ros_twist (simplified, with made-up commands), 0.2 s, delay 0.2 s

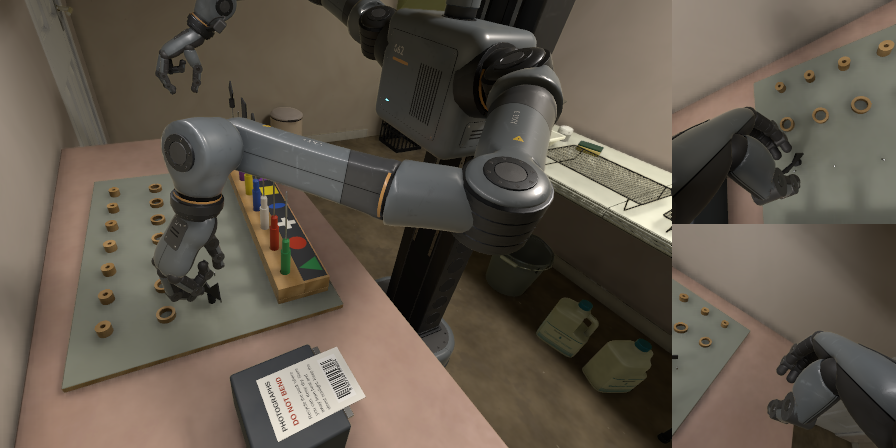R 557 -368 1025, 0 0 -100, 99 -10 0, 35, tips 16 21 123, 26 73 125, 6 72 125, -13 40 66. L 607 183 899, -38 -15 -91, -85 -34 41, 31, tips 17 -23 123, 26 -70 124, 6 -71 124, -13 -40 66. Base. Camera 621 606 1315, -40 -69 -60, -90 43 10

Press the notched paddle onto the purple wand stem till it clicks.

right_twist: {linear: {x: 0.000, y: 0.000, z: 0.000}, angular: {x: 0.00, y: 0.00, z: 0.00}}
right_gripper: {position: 0.034}
right_thumb: {thumb_x: 0.000, thumb_y: 0.000, thumb_z: 0.000}
right_index: {index_x: 0.000, index_y: 0.000, index_z: 0.000}
right_middle: {middle_x: 0.000, middle_y: 0.000, middle_z: 0.000}
right_ring: {ring_x: 0.000, ring_y: 0.000, ring_z: 0.000}
left_twist: {linear: {x: 0.000, y: 0.001, z: -0.048}, angular: {x: 0.00, y: 0.00, z: 0.00}}
left_gripper: {position: 0.021}
left_thumb: {thumb_x: 0.000, thumb_y: -0.008, thumb_z: 0.000}
left_index: {index_x: -0.001, index_y: 0.013, index_z: 0.000}
left_middle: {middle_x: 0.000, middle_y: 0.013, middle_z: 0.000}
left_ring: {ring_x: 0.000, ring_y: 0.000, ring_z: 0.000}
cmd_vel: {linear: {x: 0.000, y: 0.000}, angular: {z: 0.00}}
